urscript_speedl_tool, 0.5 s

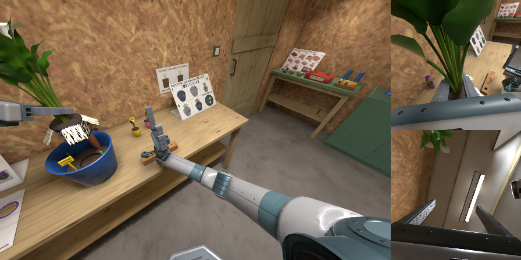R -166 308 417, 0 -100 1, 49 -1 -87, 128. L -504 277 423, 20 54 82, 97 1 -24, 34. Base. Camera 676, 0 67 75, 100 0 0

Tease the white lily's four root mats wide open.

speedl(in_tool([-0.001, 0.000, 0.000, 0.00, 0.00, 0.00]), a=5) # right
rq_move(0) # right
speedl(in_tool([-0.021, -0.039, 0.001, 0.03, 0.00, -0.02]), a=5) # left
rq_move(255) # left
set_base([0.000, 0.000, 0.000])
